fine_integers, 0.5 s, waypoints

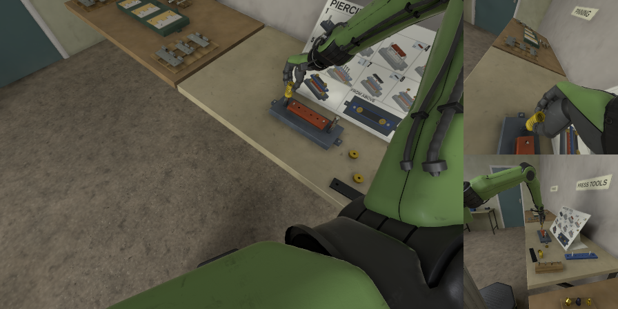R 566 -420 123, 0 0 -100, 100 -3 0, 18, tips 15 31 125, 24 64 126, 6 64 125, -10 43 56. Base. Camera 113 -25 620, 48 -19 -86, -37 -93 0
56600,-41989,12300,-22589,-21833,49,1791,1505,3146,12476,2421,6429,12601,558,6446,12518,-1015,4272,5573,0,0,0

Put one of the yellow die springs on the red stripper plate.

56631,-42005,6554,-22571,-21852,1,296,1685,4396,12108,2317,5602,12360,639,5946,12291,-1013,4275,5566,3,0,2
